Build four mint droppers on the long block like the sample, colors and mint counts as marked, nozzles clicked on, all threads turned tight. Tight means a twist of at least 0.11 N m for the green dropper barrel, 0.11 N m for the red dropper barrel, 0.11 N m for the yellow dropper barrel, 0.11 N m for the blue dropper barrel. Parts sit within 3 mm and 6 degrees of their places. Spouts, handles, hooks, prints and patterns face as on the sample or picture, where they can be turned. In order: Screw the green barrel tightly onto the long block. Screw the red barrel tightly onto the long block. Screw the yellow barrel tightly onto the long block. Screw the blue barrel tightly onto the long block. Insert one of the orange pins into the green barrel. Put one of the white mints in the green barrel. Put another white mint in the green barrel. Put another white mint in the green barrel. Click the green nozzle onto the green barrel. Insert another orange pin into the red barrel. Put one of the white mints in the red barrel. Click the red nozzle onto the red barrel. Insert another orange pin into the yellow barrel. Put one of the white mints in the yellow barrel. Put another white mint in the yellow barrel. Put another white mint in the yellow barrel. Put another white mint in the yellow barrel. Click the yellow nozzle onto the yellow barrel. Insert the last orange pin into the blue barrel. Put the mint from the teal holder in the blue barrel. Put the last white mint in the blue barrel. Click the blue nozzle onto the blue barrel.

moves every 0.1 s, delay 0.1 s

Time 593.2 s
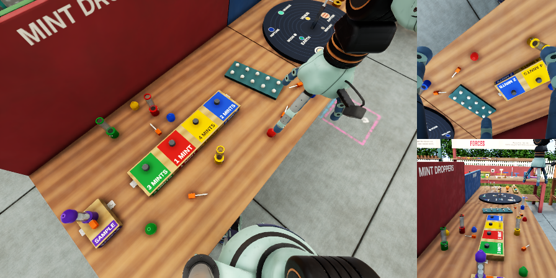C565 R554593313499600500404499530142t500418647i571541647m429541647e554502231 E517566

hold
B500500502
B501500509
B503499518
B504499526
B505498535
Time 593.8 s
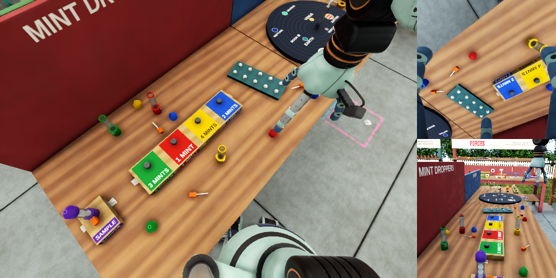C565 R554593313499600500404499530142t500418647i571541647m429541647e554502231 E517566

B506498543
B507498550
B508498557
B509498563
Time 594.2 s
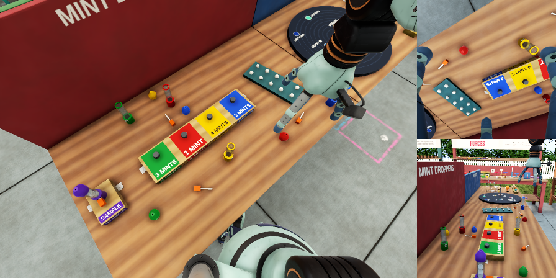C565 R554593313500600500404499530142t500418647i571541647m429541647e554502231 E517566

B510498569
B511497573
B511497576
B511497579
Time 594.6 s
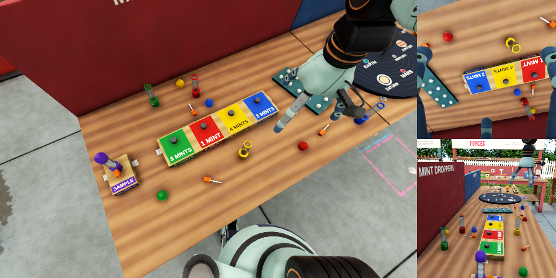C565 R554593313500600500404500530142t500418647i571541647m429541647e554502231 E517566

B511497580
B512497582
B512498581
B511498579
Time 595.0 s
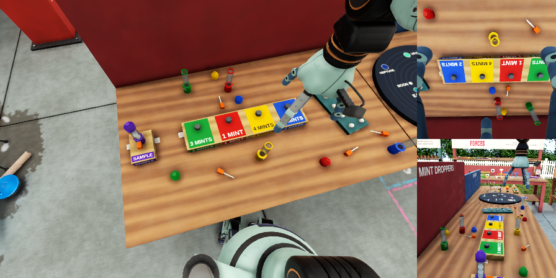C565 R554593313500600500404500530142t500418647i571541647m429541647e554502231 E517566

B511497577
B511497574
B510497571
B509498565
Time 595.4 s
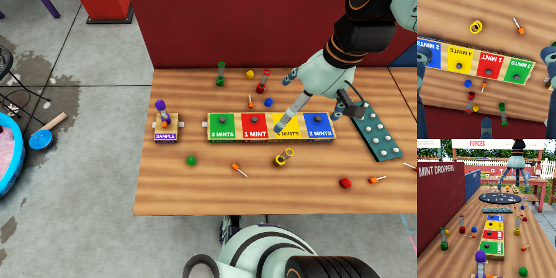C565 R554593313500600500404500530142t500418647i571541647m429541647e554502231 E517566

B508498560
B508498553
B507498547
B506498539
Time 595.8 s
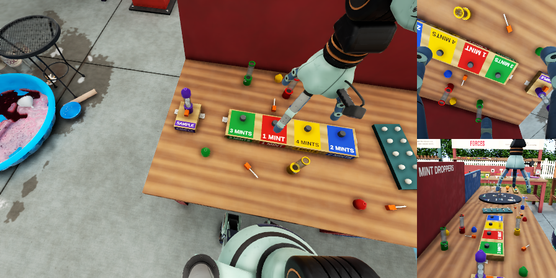C565 R554593313500600500404500530142t500418647i571541647m429541647e554502231 E517566

B504499532
B503499523
B502499514
B501500505
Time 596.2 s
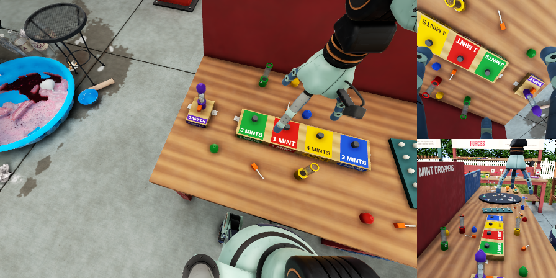C565 R554593313500600500404499530142t500418647i571541647m429541647e554502231 E517566

hold
hold
hold
hold
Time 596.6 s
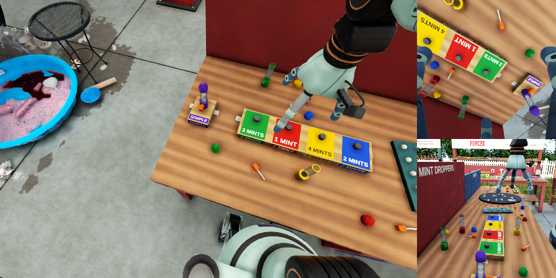C565 R554593313499600500404499530142t500418647i571541647m429541647e554502231 E517566

E498500
E481498
E452494
E420490
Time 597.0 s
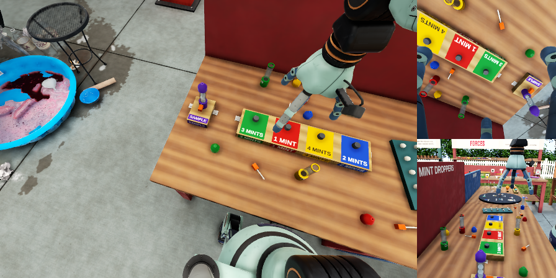C565 R552593314499600500404499528142t500418647i571541647m429541647e554502232 E516566

E401488
E402488
E424491
hold
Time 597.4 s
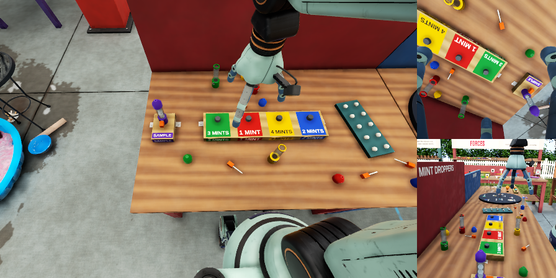C563 R520594327499600500400499491142t500418647i571541647m429541647e551503251 E495563

hold
hold
hold
hold
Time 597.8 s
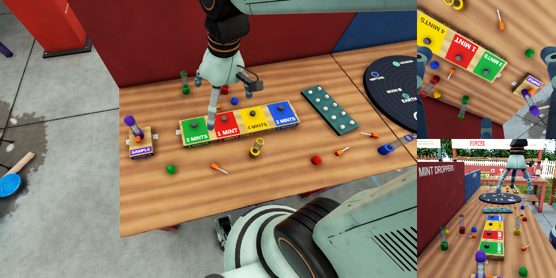C562 R506594329499600500403499476142t500418647i571541647m429541647e548503258 E486562

hold
hold
R496504509500496500500t500511500i491495500m509495500
R491508519500492500500t500512500i490494500m510494500
R484514534500487500500t500510499i491495499m509495499
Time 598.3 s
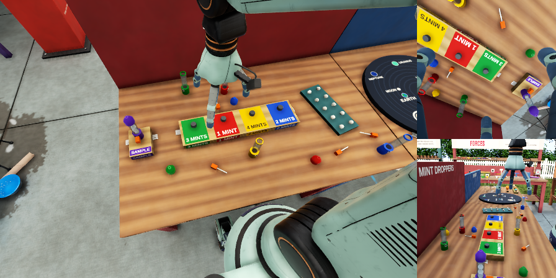C562 R504595332499600500404499472134t500425647i565538647m435538647e547503260 E486562

R479519546500481500500t500507499i491495499m509495499
R476522554500478500500t500506500i490494500m510495500
R476522555501478500500t500506500i489494500m511494500
R476523555501478500500t500506500i489494500m511494500
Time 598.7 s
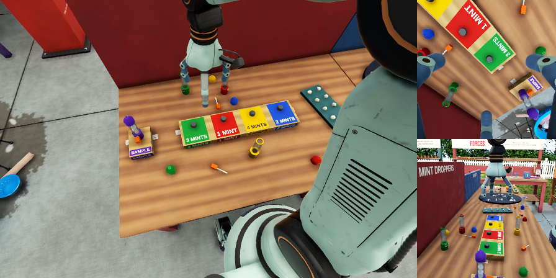C562 R495603352500600499416499446109t500435647i553531647m447531647e537508279 E486562

R476523554501478500500t500507500i490494500m510494500
R475523555501477501500t500508500i490494500m510494500
R475522555501477501500t500508500i490494500m510494500
R475522555501477500500t500509500i490494500m510494500
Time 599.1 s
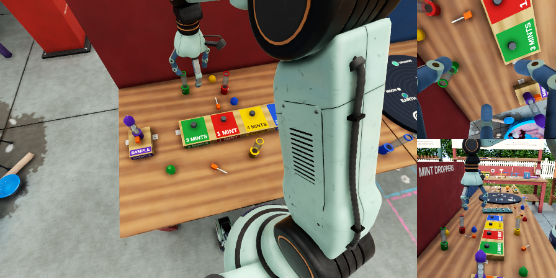C562 R484613375500600499439499421084t500444646i541523647m459524647e525522301 E486562

R476522554501478500500t500509500i490494500m510494500
R478520548501481501500t500511500i490494500m510494500
R482517540501484501500t500512500i495498500m504497500
R488511528501489500500t500512500i495498500m504497500
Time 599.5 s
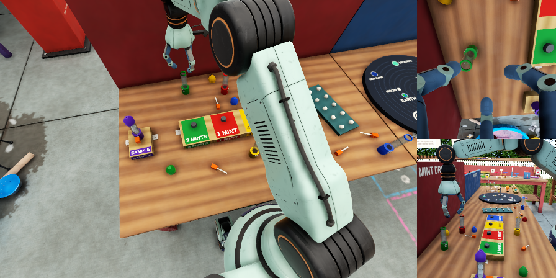C562 R474622397500600499466499406057t500457647i529516647m471517647e516545320 E486562

R493506516501493500500t500512500i497498500m504498500
R497502507t500503499i494496498m506497498
Rt500512496i481489492m520489492
R500500501t500504499i495497499m505497499
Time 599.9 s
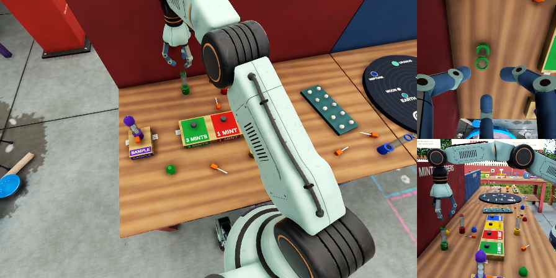C562 R472625403500600500475500403041t500468646i523513645m477513645e512560326 E486562

Rt500513497i488493495m512493495
Rt500497502i510506504m490506504
R500501500
R500510502
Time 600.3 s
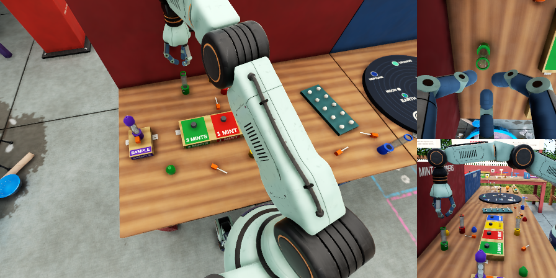C562 R472625403500600500475500403027t500475645i517510644m483510644e512560327 E486562

R499521504t500498501
R498533504
R499538503501500501500
R500531501
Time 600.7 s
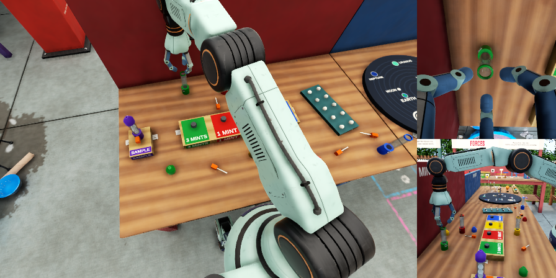C562 R471636405500600500475500403041t500471646i524514646m476514646e511564328 E486562

R500518500
R499508500500500500500
hold
R500500500
